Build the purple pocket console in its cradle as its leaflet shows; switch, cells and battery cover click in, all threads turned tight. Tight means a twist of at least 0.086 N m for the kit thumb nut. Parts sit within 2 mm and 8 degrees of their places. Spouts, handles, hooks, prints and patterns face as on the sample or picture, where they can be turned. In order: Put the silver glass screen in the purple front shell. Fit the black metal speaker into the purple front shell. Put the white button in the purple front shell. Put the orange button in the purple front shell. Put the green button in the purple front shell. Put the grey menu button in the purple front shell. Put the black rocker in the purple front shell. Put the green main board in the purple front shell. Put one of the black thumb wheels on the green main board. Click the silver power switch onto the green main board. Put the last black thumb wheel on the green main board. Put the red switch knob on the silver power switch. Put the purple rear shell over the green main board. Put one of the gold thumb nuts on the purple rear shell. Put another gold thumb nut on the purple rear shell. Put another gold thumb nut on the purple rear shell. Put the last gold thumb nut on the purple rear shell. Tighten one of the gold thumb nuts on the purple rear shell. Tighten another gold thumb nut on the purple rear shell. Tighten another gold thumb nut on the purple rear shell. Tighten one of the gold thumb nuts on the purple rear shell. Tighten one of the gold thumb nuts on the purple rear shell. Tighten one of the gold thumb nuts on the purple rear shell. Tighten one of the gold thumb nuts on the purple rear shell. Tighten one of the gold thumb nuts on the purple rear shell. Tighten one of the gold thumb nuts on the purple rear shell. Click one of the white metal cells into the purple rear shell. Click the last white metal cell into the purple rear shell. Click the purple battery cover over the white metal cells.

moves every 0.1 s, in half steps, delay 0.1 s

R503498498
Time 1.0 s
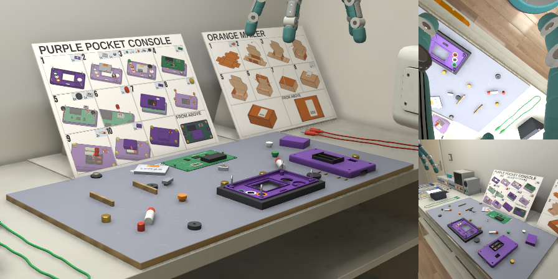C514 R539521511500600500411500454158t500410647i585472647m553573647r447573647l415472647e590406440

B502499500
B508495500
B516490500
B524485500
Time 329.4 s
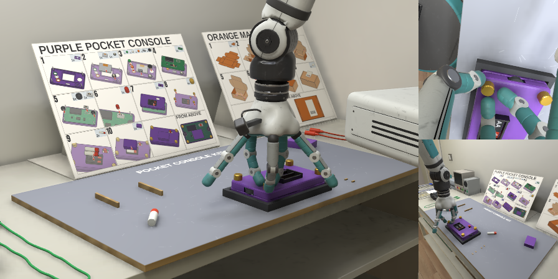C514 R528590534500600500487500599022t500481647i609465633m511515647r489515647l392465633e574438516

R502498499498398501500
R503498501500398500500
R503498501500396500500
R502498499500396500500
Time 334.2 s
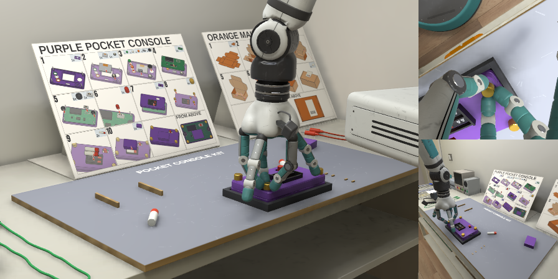C514 R528590534500600500432500573012t500487647i602467638m508511647r491512647l398467638e574438516

R503498501500602500500
R503498501500602500500
R502498499500602500500t500503499r503497498
R502498499500604500500
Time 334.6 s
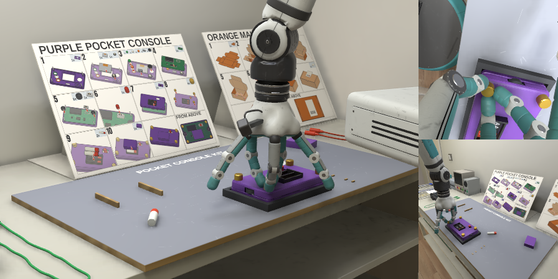C514 R528590534500600500502500600012t500487647i602467638m508511647r491512647l398467638e574438516

R503498501500604500500
R503498501500602500500
R503498498500602500500
R503498498500602500500
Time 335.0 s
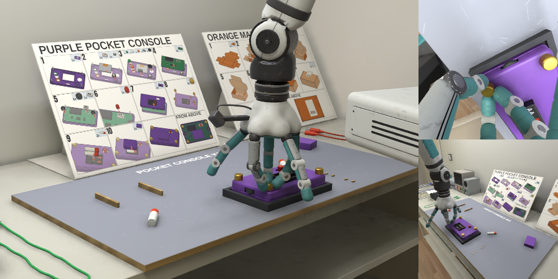C514 R528590534500600500571500570012t500487647i602467638m508511647r491512647l398467638e574438516

R502498499500602500500
R502498499500604500500
R502498499500594500500
R503498498500556500500
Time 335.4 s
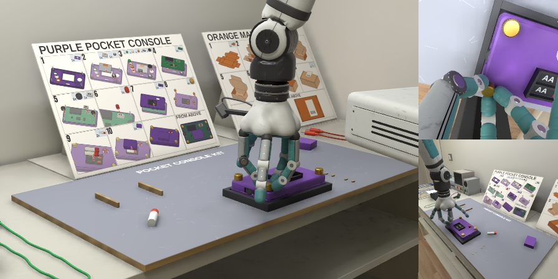C514 R528590534500600500600500501012t500487647i602467638m508511647r492512647l398467638e574438516

hold
hold
hold
Rt500501499m498499499r501499499
R502498499500496500500t500499500m500501500r500501500
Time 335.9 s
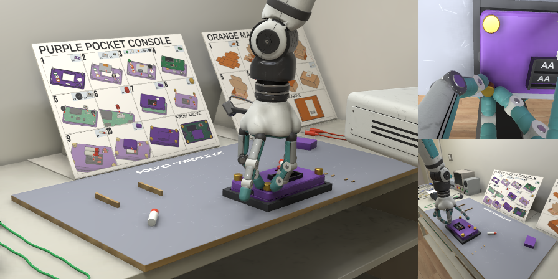C514 R528590534500600500599500486012t500487647i602467638m508511647r492512647l398467638e574438516

R502498499501488502500
R502498499501478502500m501501500r499501500
R503498501500448500500t500499500m501501500r499501500
R503498501500416500500t500498500m501502500r499502500
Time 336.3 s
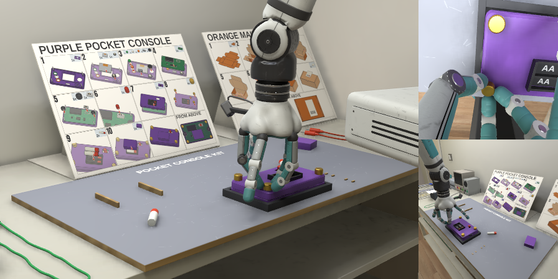C514 R528590534500600500600500495014t500485647i602467638m509512648r491513647l398467638e574438516

R503498501500400500500t500494500i501500499m503504500r497504500l499500499
R502498499500396500500t500496500i506498496r498502500l494498496
R502498499500396500500t500498499i507497495m502502499l492497494
R502498499500398500500i507498495l492497493
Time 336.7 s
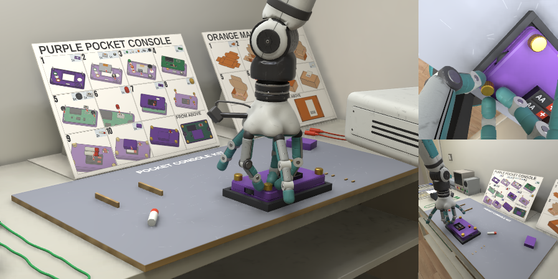C514 R528590534500600500580500560022t500481647i603467637m511515647r489516647l397467637e574438516

R503498501498398501500i505498495l495498495
R503500501498398501500i504499496
R503500501500398500500i503499497l497499498
R502498499500398500500
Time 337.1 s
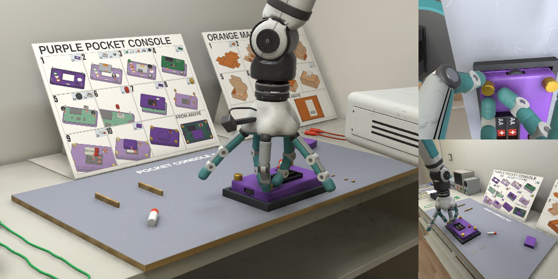C514 R528590534500600499516501599022t500481646i611464631m512516646r489516647l389464630e574438516

R502498499500398500500
R503498501501396502500
R503498501501396502500
R502498499500398500500
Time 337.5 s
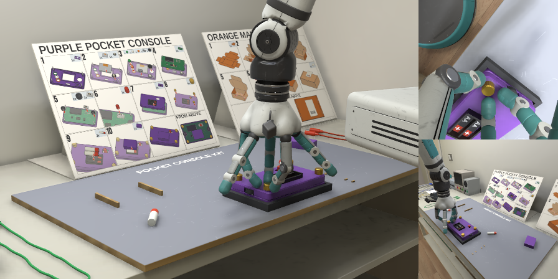C514 R528590534500600500442500582023t500481646i612464629m512516646r489516647l387463629e574438516

R502498499500398500500
R502498499500398500500
R503498501500398500500
R503498501500398500500
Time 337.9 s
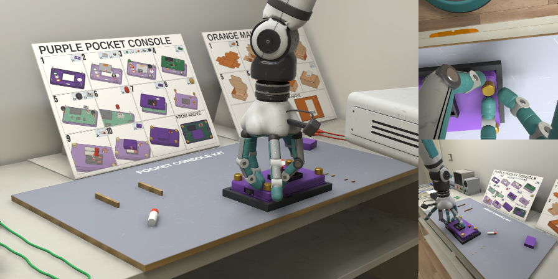C514 R528590534500600500402500519023t500481646i612464629m512516646r489516647l387463629e574438516

R502500499500398500500
R502500499500396500500
R502498499500396500500
R503498501500398500500
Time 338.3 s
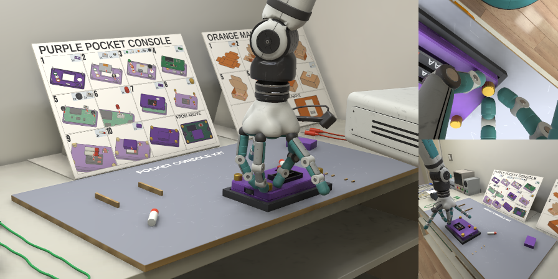C514 R528590534500600500417500445023t500481646i612464629m512516646r489516647l387463629e574438516

R503498501500398500500
R503498501501398502500
R502498499501398502500
R503498498500398500500
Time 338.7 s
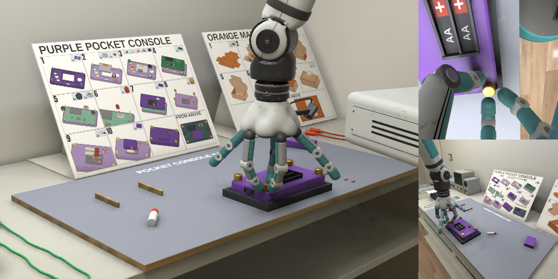C514 R528590534500600500478500402023t500481646i612464629m512516646r489516647l387463629e574438516

R502498499500398500500
R503498501500416500500
R503498501500456500500
hold
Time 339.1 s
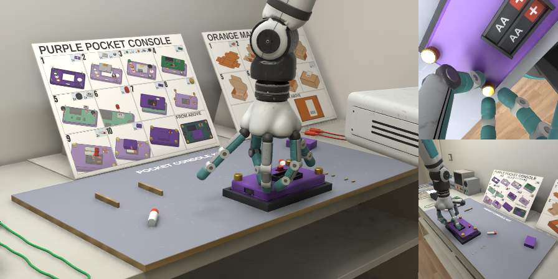C514 R528590534500600500548500412023t500481646i612464629m512516646r489516647l387463629e574438516

hold
Rt500501500m499499500r501499500
R502500499500506500500t500505500m497497500r503496500
R502500499500512500500
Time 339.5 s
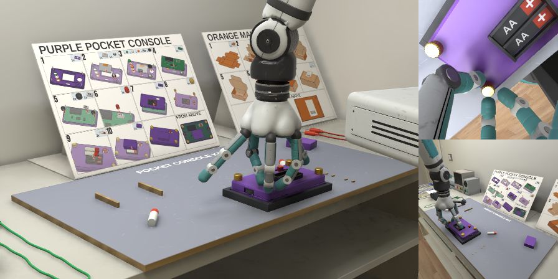C514 R528590534500600500552500415022t500482646i612464629m511515646r489515647l387463629e574438516

R502498499500522500500t500505500m497496500r503495500
R503498501500554500500t500505500m497496500r503495500
R503498501500584500500t500500499m497496500r503495500
R502498499500600500500t500502499m499498499r502497498
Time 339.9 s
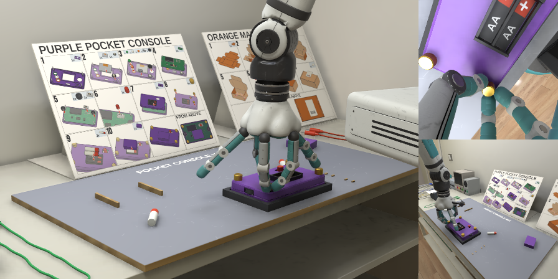C514 R528590534500600500532500405013t500486647i612464629m509512647r492512648l387463629e574438516

R502500499500602500500t500504497i497501503m498498497r502496496l503501503
R503500501500602500500i496501503m499499498r501497497l505502504
R503498501500602500500i495502504
R502498499500604500500t500504498i495502504l504501503
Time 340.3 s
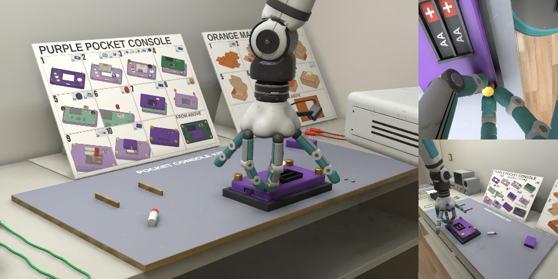C514 R528590534500600500450500413012t500486647i609464632m508511646r492512647l391465632e574438516

R502498499500604500500r501495498l506502504
R503498501500602500500
R503498501500602500500i497501502r500495498l504501503
R502498499500602500500
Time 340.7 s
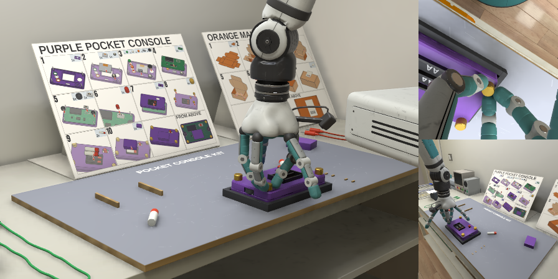C514 R528590534500600500404500472012t500486646i606466635m509511646r492512647l397467636e574438516

R502498499500602500500i498501502l501500501
R502498499500602500500
R502498499500604500500
R502498499500604500500i498500502r503497498
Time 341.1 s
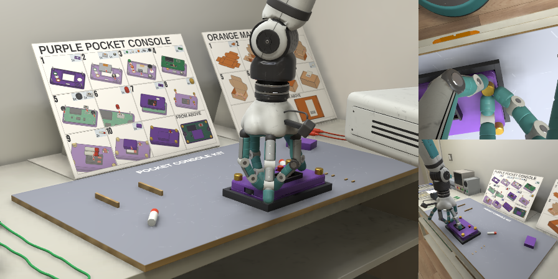C514 R528590534500600500412500547012t500486646i604467636m509511646r491511647l398467637e574438516

R503500501500602500500
R503500501500602500500
R502498499500602500500
R502498499500602500500i500500499m497500499
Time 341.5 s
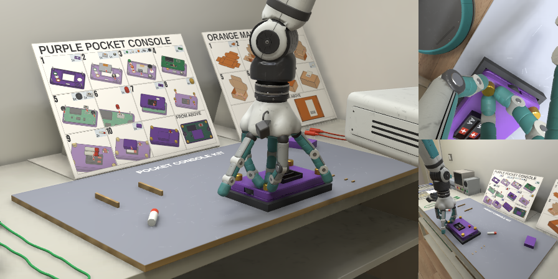C514 R528590534500600500470500595012t500486646i602467638m509511646r492511647l398467638e574438516

R502498499500604500500
R503498501500604500500
R503498501500602500500i500500501r501496498
R502500499501602502500
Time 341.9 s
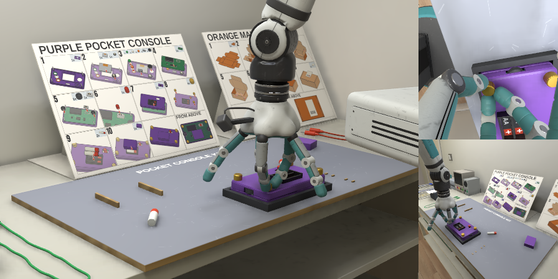C514 R528590534500600500545500589012t500486646i602467637m508512646r492511647l398467638e574438516

R502500499501602502500
R504498500500602500500i502499498m498498499
R503498501500604500500i504499497r501497499
R501498502500604500500
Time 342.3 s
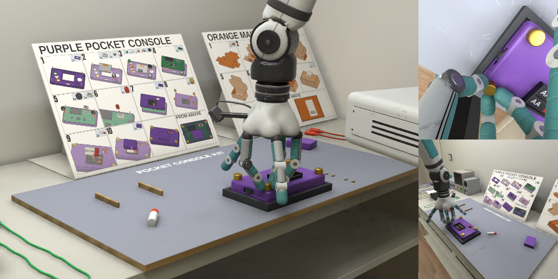C514 R528590533500600500591500542012t500486646i602467638m508513646r492510646l398467638e574438516

R503498501500584500500
R503500498500542500500
R502500499500512500500
hold
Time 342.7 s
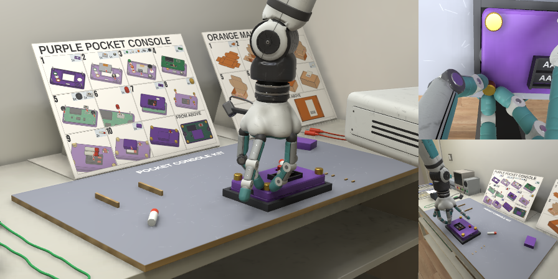C514 R528590533500600500599500486012t500486646i606466635m509512647r493510646l398467638e574438516

hold
Rt500502499m499499499r500499499
Rt500501500m500499500r500499500
Rt500499500m500501500r500501500
Rm501501500r499501500
Rt500498500
Rm501502500r499501500
Rt500496500m502504500r498503500
Rt500495500m503504500
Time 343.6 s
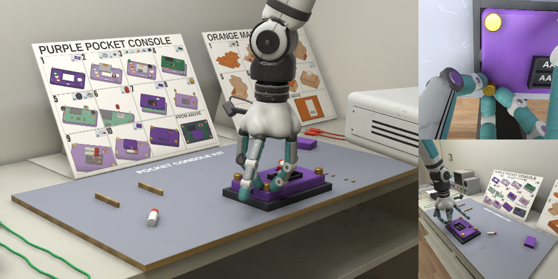C514 R528591534500600500599500485015t500485646i606466635m510513646r492512647l398467638e574438516

Rm502502500
Rt500497500
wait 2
R502496499t500501500
R502492499t500502500
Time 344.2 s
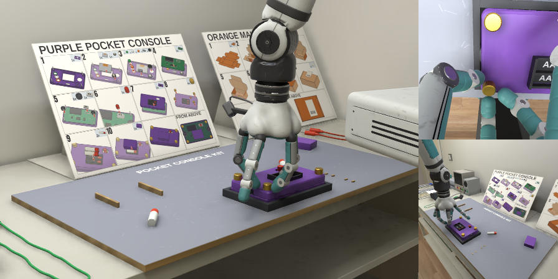C514 R528591534500600500599500485023t500479646i606466635m512516646r490514647l398467638e574438516

R504484500i502499498m499500500r499501500l496499497
R504474500i504499496m499499500l493498495
R503470501l492497494
R500476500l493498495
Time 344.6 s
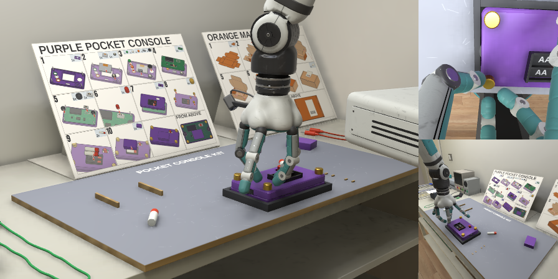C514 R528587534500600500599500485022t500481646i606466635m511516646r489515647l393465634e576437515

R502488499i503499497l496499496
hold
R503498501l497499497
Rl496499496
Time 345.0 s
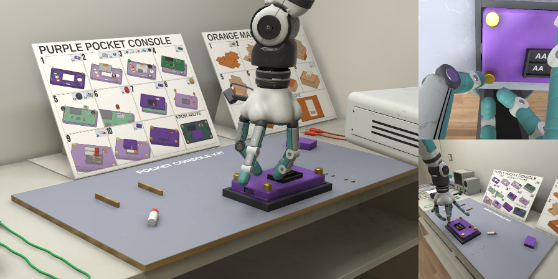C514 R528584534500600500599500485021t500481646i605466636m511515646r489515647l390464632e579435514

Rl496499496
Rt500497501i505498495m502502501r498502501l498499498
R502498499t500482506m511515506r489515505
Rt500456507m526535507r474535506
Rt500444502i504499497m536549501r465549501l497499497
Rt500449495m532544495r468544495
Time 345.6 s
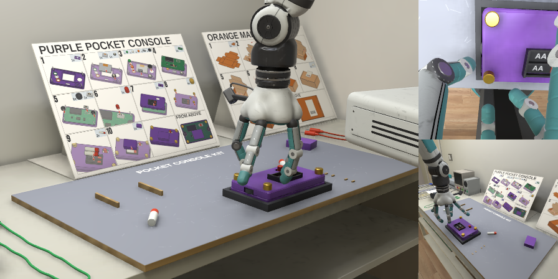C514 R528584534500600500599500485075t500453654i606466636m526536653r474536653l389464631e579435514

Rt500468493i504499496
Ri504499496
Rt500494498i504499496
Ri507497494m501502499
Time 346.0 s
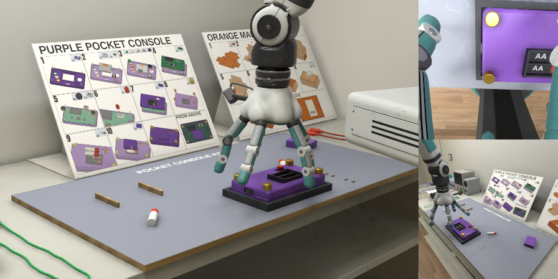C514 R528584534500600500599500485158t500411647i607466634m552571647r448571647l389464631e579435514

Rt500504500m499499498r502497499
Rt500518503m492490503r509488503
Rt500541507i503499497m485479506r515479506
Rt500540505m485479505r515479504
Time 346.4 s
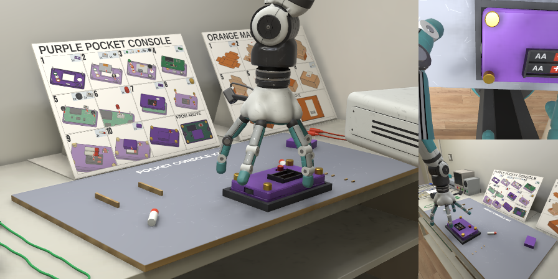C514 R528584534500600500599500485145t500421649i613463628m549567648r453565648l389464631e579435514

Rt500540500m485479503r515479502
Rt500533495m485479500r515479500
Rt500526493m485480498r514481498
Rt500514496m486480497r513483498
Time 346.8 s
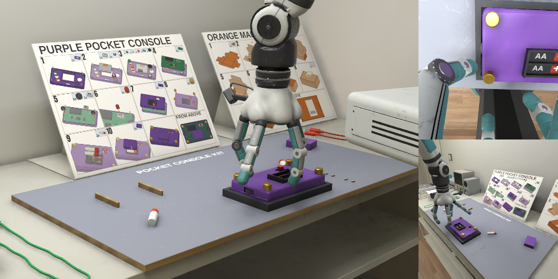C514 R528584534500600500599500485070t500471650i615463627m530541652r471540651l389464631e579435514

Rt500505498m487483496r512484497
Rm489485496r511485497
Rr508489497
hold
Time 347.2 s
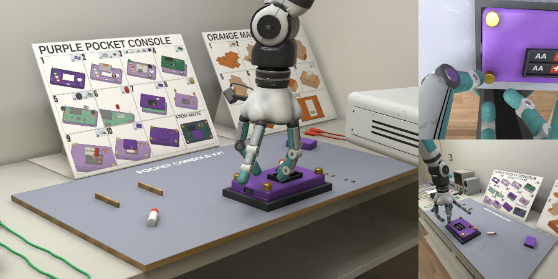C514 R528584534500600500599500485032t500480647i615463627m515521648r485521648l389464631e579435514

Rm498497499
R503498501500498500500t500490500i498501502m498498493r501498493
R503498501500492500500t500481494m499498486r501499486
R502498499500482500500t500486490
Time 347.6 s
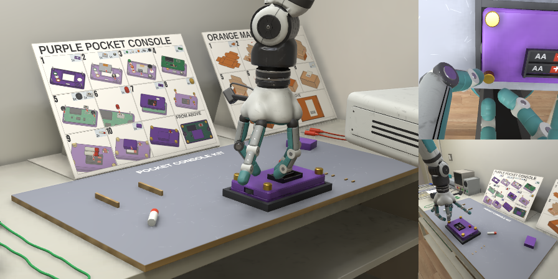C514 R528584534500600500599500486025t500478647i614463628m512516645r488516646l389464631e579435514

R502498499500456500500t500497487m501501492r499501492
R503498501500428500500t500505491
R503500501500408500500t500508495
R503500501499400503500t500507498
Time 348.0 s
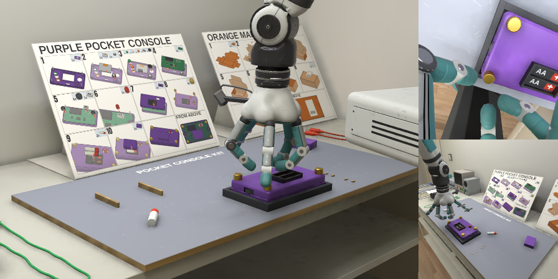C514 R528584534500600500596500527030t500470634i613463629m511515632r489516633l389464631e579435514

R502498499499398503500t500508499
R503498501500396500500t500507500
R501498502500396500500t500503500
R500498500500396500500t500503498i498501502m498497498r502497498l500500499
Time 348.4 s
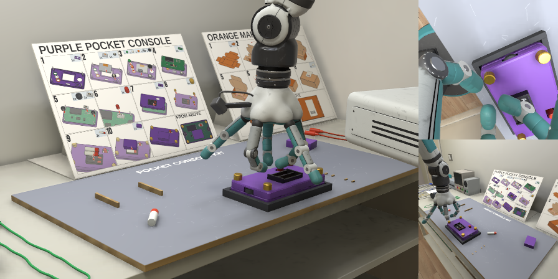C514 R529584534500600500558500581025t500477633i613463629m511516632r488516632l389464631e579435514

R502498499500396500500t500502500i500500501m500501500r500500501l499500498
R503498501500396500500t500504498i498500502m498497498r502497498l499500499
R503502501500398500500t500501501i501500499m501501501r499501501l496499496
R503512501500404500500l496499496
